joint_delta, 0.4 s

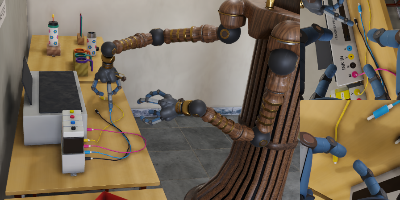R joints 53 75 -89 91 70 -97 41, 723 -375 60, -2 -13 -99, 100 -5 -2, 25, tips 0 -23 163, 146 0 158, 0 23 163, -146 0 158. L joints 46 -15 -55 131 38 -67 1, 593 -64 124, 63 -73 -28, -66 -32 -68, 94, tips 0 57 179, 57 0 179, 0 -56 179, -57 0 179. Torso joints 341. Base. Camera 1213 1594 959, -33 -85 -41, -94 32 9

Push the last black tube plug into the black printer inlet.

R423507521423537539341501t500500500i500500500m500500500r499500499 L500501499501499500501501t500500500i500500500m500499500r500500500 B500500500
